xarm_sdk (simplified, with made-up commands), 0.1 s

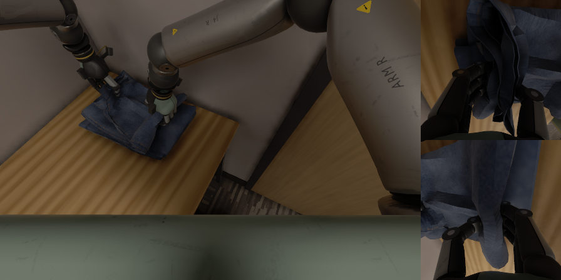R 527 181 891, 15 28 -95, -44 -84 -32, 10, tips 0 -17 142, 23 6 145, 0 11 146, -23 9 145. L 635 380 895, -5 -9 -99, -46 -88 11, 15, tips 0 26 144, 23 -3 146, 0 -6 146, -23 -2 146. Base. Head 0 60. Camera 122 3 1428, 49 0 -87, 0 -100 0
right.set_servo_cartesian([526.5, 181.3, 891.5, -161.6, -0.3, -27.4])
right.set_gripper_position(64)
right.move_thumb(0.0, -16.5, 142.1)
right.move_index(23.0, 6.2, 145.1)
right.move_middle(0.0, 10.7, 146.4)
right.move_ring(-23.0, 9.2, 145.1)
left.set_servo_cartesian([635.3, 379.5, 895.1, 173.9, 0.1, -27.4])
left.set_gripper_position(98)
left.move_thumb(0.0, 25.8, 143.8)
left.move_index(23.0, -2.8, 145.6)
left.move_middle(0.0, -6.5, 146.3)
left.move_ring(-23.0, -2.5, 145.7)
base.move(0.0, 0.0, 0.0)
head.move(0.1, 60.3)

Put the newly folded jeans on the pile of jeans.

right.set_servo_cartesian([526.6, 181.4, 876.5, -161.5, -0.2, -27.5])
right.set_gripper_position(0)
right.move_thumb(0.0, 8.7, 128.8)
right.move_index(23.0, -7.0, 137.9)
right.move_middle(0.0, -8.4, 138.0)
right.move_ring(-23.0, -4.4, 138.8)
left.set_servo_cartesian([634.7, 379.5, 878.8, 173.9, 0.0, -27.6])
left.set_gripper_position(3)
left.move_thumb(0.0, -5.1, 129.7)
left.move_index(23.0, 12.9, 137.3)
left.move_middle(0.0, 12.2, 137.3)
left.move_ring(-23.0, 12.5, 136.8)
